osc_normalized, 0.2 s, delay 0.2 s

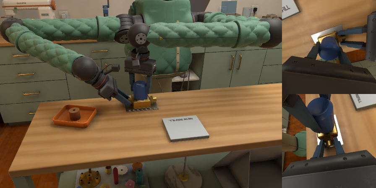R 568 -339 27, 7 71 -70, 100 -10 0, 32. L 572 -284 74, 0 0 -100, -60 -80 0, 56. Base. Camera 1342 -480 478, -85 22 -47, 25 97 -1

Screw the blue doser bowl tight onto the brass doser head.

[0.000, 0.000, 0.000, 0.000, 0.000, 0.000, 0.67, 0.000, 0.000, 0.000, -0.001, 0.001, -0.656, 0.20, 0.000, 0.000, 0.000]
